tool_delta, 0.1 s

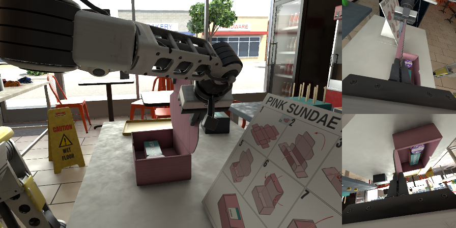R 59 172 582, -16 72 68, -98 -2 -21, 2. L 15 90 801, 16 53 -83, -98 -2 -20, 2. Base. Camera 357, 0 25 97, 100 2 0

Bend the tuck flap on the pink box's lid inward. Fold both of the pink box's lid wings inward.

R500500500500500500498 L499504500506500509498 B500500500
